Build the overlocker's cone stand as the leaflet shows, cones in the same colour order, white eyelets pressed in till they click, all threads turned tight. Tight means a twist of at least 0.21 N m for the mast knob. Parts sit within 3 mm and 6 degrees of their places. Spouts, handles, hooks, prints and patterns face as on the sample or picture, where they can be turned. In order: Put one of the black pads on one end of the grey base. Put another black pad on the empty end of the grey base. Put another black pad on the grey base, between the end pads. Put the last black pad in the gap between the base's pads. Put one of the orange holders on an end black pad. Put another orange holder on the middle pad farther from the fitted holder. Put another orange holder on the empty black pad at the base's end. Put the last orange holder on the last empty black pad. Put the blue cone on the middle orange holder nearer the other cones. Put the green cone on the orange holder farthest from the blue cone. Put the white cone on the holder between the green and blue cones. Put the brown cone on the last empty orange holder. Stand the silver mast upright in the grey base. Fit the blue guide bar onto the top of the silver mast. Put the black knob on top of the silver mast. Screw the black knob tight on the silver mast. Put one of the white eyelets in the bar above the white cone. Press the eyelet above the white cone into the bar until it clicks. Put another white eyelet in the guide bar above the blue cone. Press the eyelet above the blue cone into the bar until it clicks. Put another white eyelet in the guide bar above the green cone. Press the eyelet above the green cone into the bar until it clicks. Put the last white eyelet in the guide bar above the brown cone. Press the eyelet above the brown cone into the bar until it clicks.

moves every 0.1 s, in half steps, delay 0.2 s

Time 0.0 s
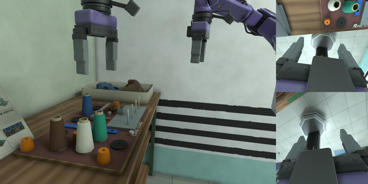C514 R555509409500600500548500588094e630467444 L475513357500600500548500588094e520439288

hold
B500500497
B500500490
B500500478
R502500501 B500500466
R503500502 L502500504 B500500455
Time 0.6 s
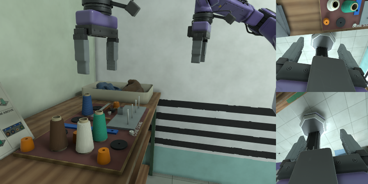C514 R556509410500600500549500587094e631467444 L476513359500600500550500587094e519439289

B500500446
B500500438
L502498501 B500500431
R503500500 B500500425
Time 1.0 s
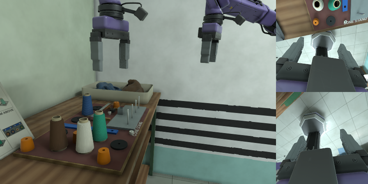C514 R569509416500600500560500580094e646467440 L482513376500600500561500579094e517439299

B500500420
B500500416
L502500501 B500500415
B500500415
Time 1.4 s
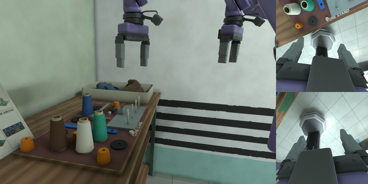C514 R591509421500600500576500565094e671467428 L498513401500600500576500565094e515439318

B500500416
B500500419
B500500423
B500500430
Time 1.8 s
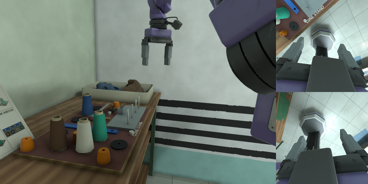C514 R617509421500600500589500545094e696467409 L522513424500600500590500545094e518439339

B500500437
B500500446
L497500498 B500500455
R497498500 B500500465
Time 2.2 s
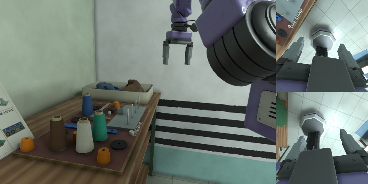C514 R637509417500600500596500527094e713467389 L544513438500600500596500526094e525439356

B500500476
L497500498 B500500487
R497500500 B503500496
L496500499 B510500500
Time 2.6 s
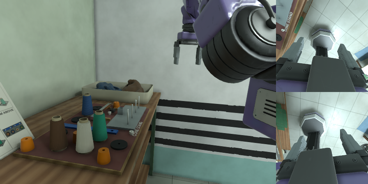C514 R646509414500600500598500518094e720467377 L555513443500600500598500517094e529439364

B520500501
R498502506 B530500501
B540500501
B549500500
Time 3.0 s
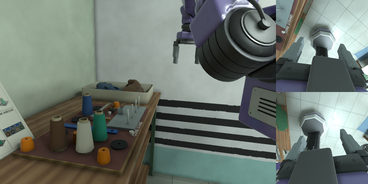C514 R646508418500600501598500518094e720467380 L554512447500600501599500517094e529439368

B556500500
B562500500
B567500500
B571500500
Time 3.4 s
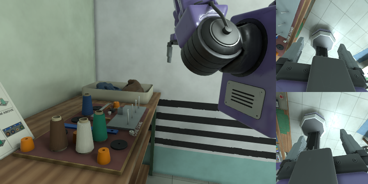C514 R642508439500600500598500518094e716467398 L551513468500600501599500517094e526439387

B574500500
B574500500
B573500499
B570500499
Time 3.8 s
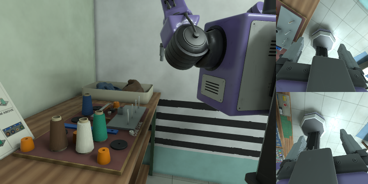C514 R637509464500600500598500518094e711467426 L546513493500600500599500517094e521439415

B566500500
B560500500
B553500500
B546500500
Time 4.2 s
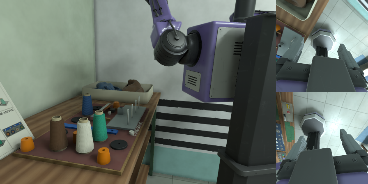C514 R632509496500600500598500518094e706467455 L541513525500600500599500517094e516439443

B537500500
B527500500
B516500500
B507500501
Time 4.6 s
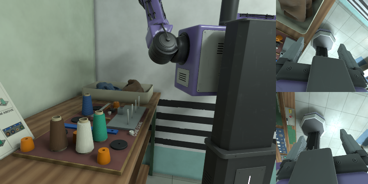C514 R629509512500600500598500518094e703467474 L538513541500600500599500517094e512439462

R500498493 B501500505
B499500514
B500500526
R496500502 B500500537
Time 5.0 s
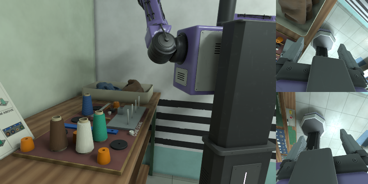C514 R628509516500600500598500518094e702467478 L536513544500600500598500518094e511439466

L494502501 B500500546
R496500502 B500500554
B500500562
B500500569
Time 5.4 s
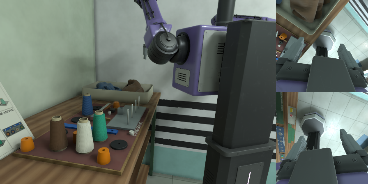C514 R616509520500600500596500529094e696466489 L523513538500600500596500528094e507439459

L498500499 B500500575
R497500500 B500500580
B500500583
B500500586
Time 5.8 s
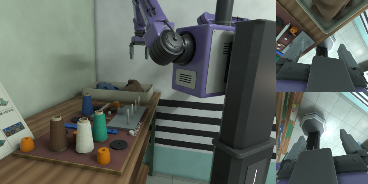C514 R596509523500600500588500547094e680466508 L500513522500600500588500547094e501439443

L500498497 B500500587
B500500587
B500500584
B500500581
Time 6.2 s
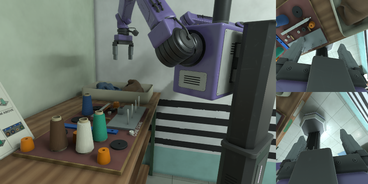C514 R570509522500600500574500567094e656466528 L477513498500600500574500567094e497439421

B500500577
B500500572
B500500566
L502500501 B500500558
